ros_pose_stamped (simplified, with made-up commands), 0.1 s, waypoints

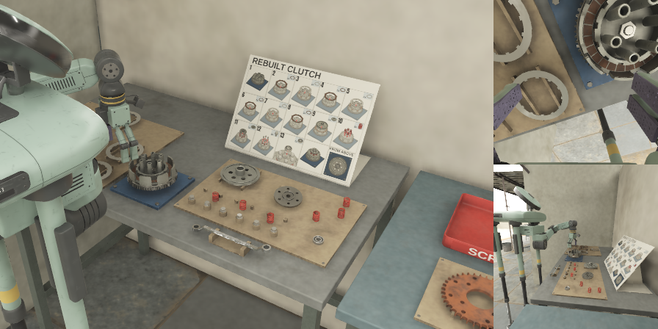R 509 178 97, 1 -1 -100, -28 -96 0, 120. Base. Camera -301 -855 856, 68 50 -53, 61 -79 3
pose: {position: {x: 0.5093, y: 0.1783, z: 0.0965}, orientation: {x: 0.990, y: -0.143, z: 0.004, w: 0.003}}
gripper: {position: 0.1200}
base: {forward: 0.0000, left: 0.0000, turn_left: 0.000}

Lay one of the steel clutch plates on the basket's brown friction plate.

pose: {position: {x: 0.4748, y: 0.2536, z: 0.0578}, orientation: {x: 0.990, y: -0.143, z: 0.003, w: -0.001}}
base: {forward: 0.0001, left: 0.0002, turn_left: 0.001}
